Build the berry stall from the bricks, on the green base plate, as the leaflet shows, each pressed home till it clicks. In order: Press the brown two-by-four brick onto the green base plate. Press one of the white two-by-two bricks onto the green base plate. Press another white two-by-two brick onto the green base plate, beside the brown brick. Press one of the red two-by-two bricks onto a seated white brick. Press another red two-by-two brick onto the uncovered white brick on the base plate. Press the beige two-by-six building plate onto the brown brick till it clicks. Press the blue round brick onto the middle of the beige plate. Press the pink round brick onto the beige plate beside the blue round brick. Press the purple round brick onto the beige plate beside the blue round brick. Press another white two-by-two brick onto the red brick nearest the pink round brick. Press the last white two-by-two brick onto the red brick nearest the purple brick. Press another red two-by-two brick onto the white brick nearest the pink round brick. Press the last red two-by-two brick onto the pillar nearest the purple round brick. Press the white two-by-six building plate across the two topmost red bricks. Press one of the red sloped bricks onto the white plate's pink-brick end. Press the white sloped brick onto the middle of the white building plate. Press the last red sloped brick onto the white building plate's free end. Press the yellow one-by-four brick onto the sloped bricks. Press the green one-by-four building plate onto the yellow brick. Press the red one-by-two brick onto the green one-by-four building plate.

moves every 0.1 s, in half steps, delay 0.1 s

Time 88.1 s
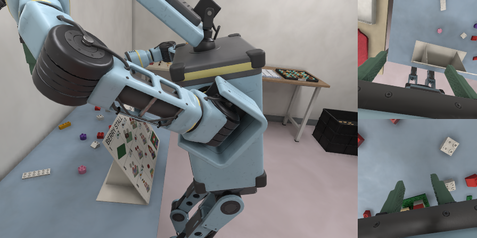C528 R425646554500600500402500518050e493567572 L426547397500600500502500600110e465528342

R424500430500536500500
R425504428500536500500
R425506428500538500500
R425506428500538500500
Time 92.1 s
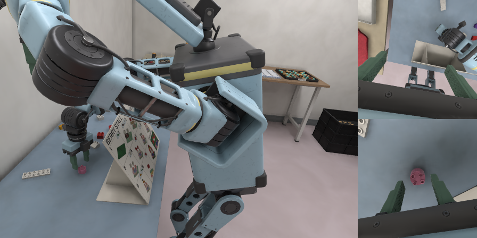C528 R419663439500600500543500590050e456579499 L426547397500600500502500600110e465528342

R498526500
R500520500
R500510500
R500504500
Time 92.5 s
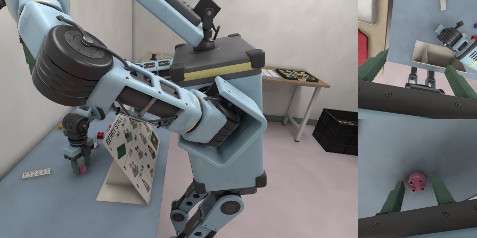C528 R419668439500600500543500590050e456582498 L426547397500600500502500600110e465528342

hold
R500500500500500500460
R500500500500500500460
R500500500500500500460
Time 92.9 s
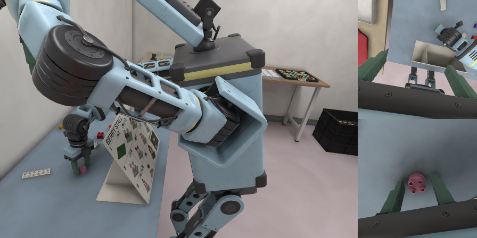C528 R419668439500600500543500590037e456582498 L426547397500600500502500600110e465528342

R500500500500500500469
hold
hold
R500488500
R500474504
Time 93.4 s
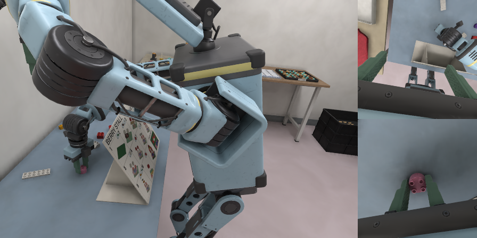C528 R419668439500600500543500590030e456581498 L426547397500600500502500600110e465528342

R504460526500506500500e493462535
R511454551500512500500
R515460581500518498500
R519472599500522498500
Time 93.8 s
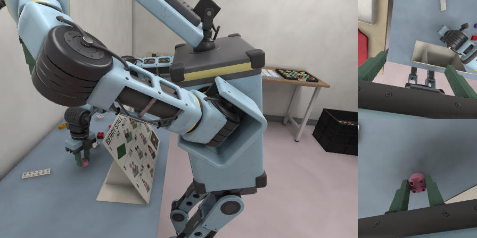C528 R421659446499600500548500588030e455573511 L426547397500600500502500600110e465528342

R521482607500522498500
R522486609500522498500
R520488609500522500500
R519490607502522500500
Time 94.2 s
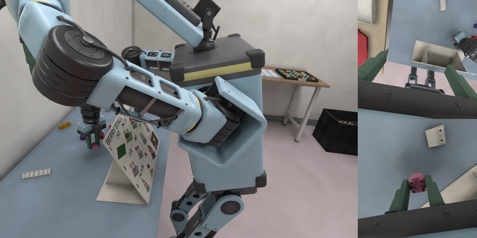C528 R426655470500600499562501578030e461568534 L426547397500600500502500600110e465528342

R522490609502522500500e542478585
R522490609500522498500e550480584
R520490609500522498500e555486581
R519492607500522500500e559490575
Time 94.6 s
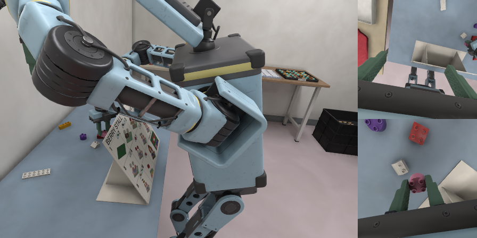C528 R430652493500600500575500566030e472564552 L426547397500600500502500600110e465527342

R520492609500522500500e562490571
R519488607502522500500
R521490607502522500500
R520490609500522500500
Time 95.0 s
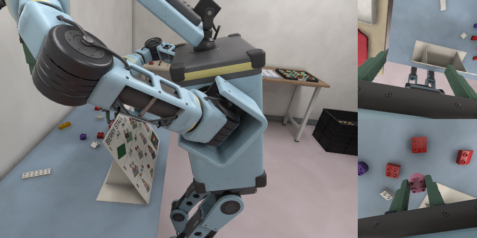C528 R435650517500600500585500553030e486563567 L426547397500600500502500600110e465528342

R522490609500524498500
R519490607500524500500
R520490609502522500500e567496536
R520488609502522500500e565496530
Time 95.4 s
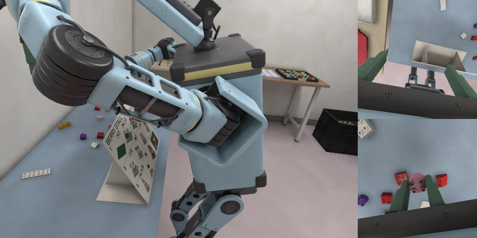C528 R440648541500600500593501537030e503563577 L426547397500600500502500600110e465528342

R519488607500522500500e560502525
R520490609500522500500
R522492609502522500500
R522494609502522500500
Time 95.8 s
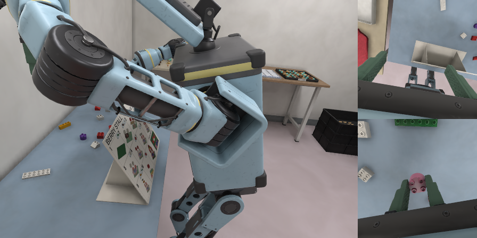C528 R445646564500600500598500521030e516564582 L426547397500600500502500600110e465528342

R519500603500522500500
R518510593500522500500
R512522569502518500500
R508530541502514500500
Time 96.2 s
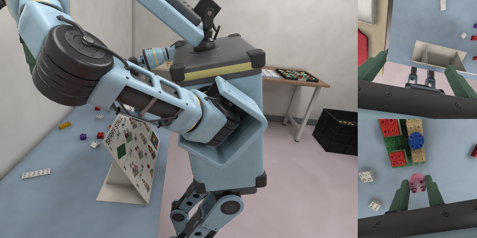C528 R449647586500600500600500504030e521565583 L426547397500600500502500600110e465528342

R502520518
R501506506500502500500
R500500500
hold
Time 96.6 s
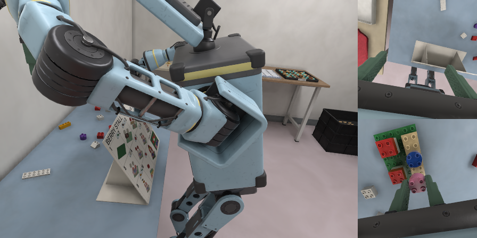C528 R450650589500600500600500500030e520566583 L426547397500600500502500600110e465528342

hold
hold
R500500498
hold
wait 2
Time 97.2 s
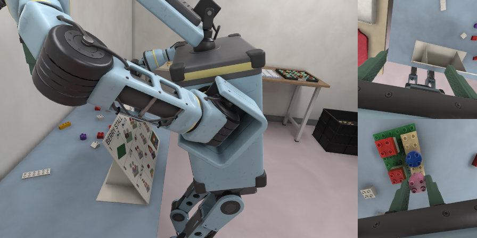C528 R450650589500600500600500500030e520566583 L426547397500600500502500600110e465528342

R500506502
R500514504
R502526504
R502534502
R500528502
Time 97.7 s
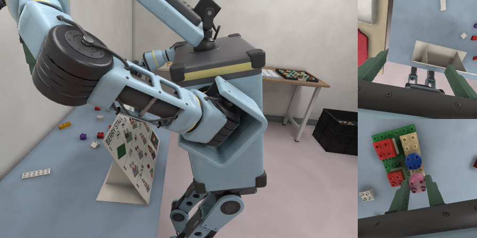C528 R450654590500600500600500500030e519567583 L426547397500600500502500600110e465528342

R498518502
R500514502e488494497
R500514500e488494497
R498512500e492502499
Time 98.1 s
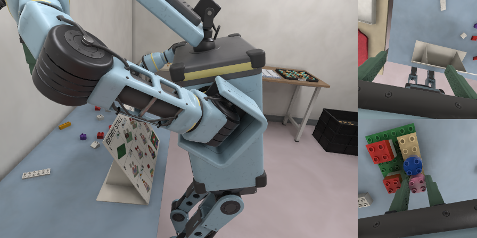C528 R450659590500600500600500500030e516567582 L426547397500600500502500600110e466527342

R502516500
R502518500
R502522500
hold
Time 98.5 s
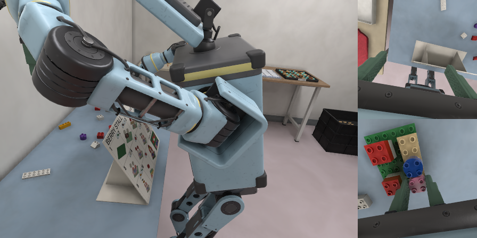C528 R450660590500600500600500499030e516567582 L426547397500600500502500600110e465528342

hold
hold
hold
R502510500
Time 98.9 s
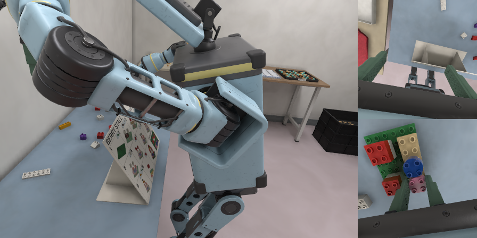C528 R450660590500600500600500499030e516567582 L426548397500600500502500600110e465528342

R502502500500500500510
R502500500500500500509
hold
hold
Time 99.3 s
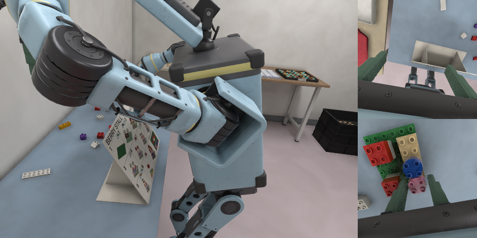C528 R450660590500600500600500499039e516567582 L426547397500600500502500600110e465528342

R500496500
R500480500
R498460496
R486452477
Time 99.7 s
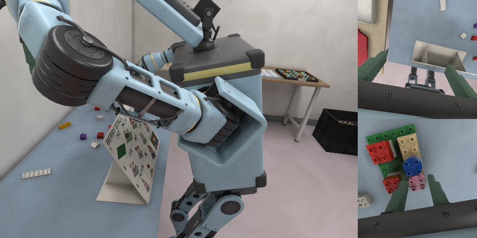C528 R450655590500600500600500500039e518566583 L426547397500600500502500600110e465528342

R474456452500502498511
R459472425500504498500
R450488410500504500500
R447500402500504500500
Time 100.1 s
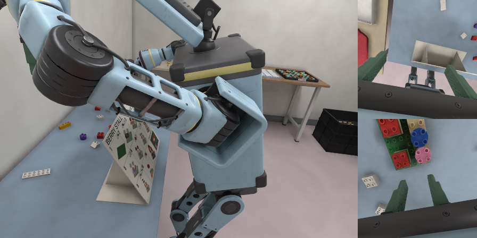C528 R442649575500600500600500497039e512565581 L426547397500600500502500600110e465528342

R447504402500506500500e431490472
R449506402500506500500e427490466
R447506402498504500500e428494462
R449510402498504500500
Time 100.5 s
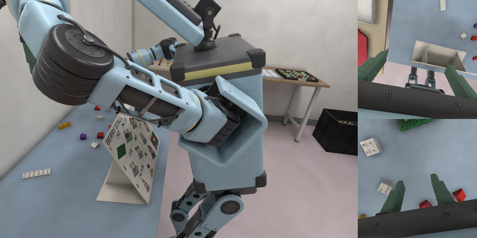C528 R430650554501600500600499493050e496563574 L426547397500600500502500600110e465527342

R447506404500504500500
R447506404500504500500
R447508402498506500500
R447508402
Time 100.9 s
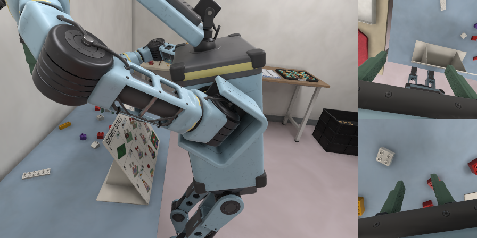C528 R418651533501600500599499490050e481565562 L426547397500600500502500600110e465527342

R447506404500504502500e434506430
R447508404500506502500e439506425
R449510404500506500500e445514421
R452518410500504500500e451522418
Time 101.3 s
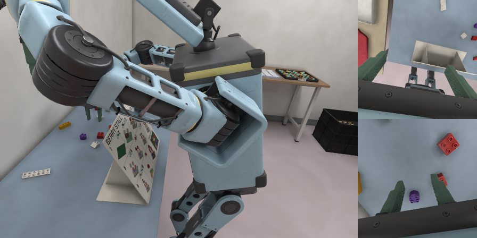C528 R406653512500600500599500486050e467567546 L426547397500600500502500600110e465527342

R455524420500504502500
R469532441
R481534466498504500500
R493524487
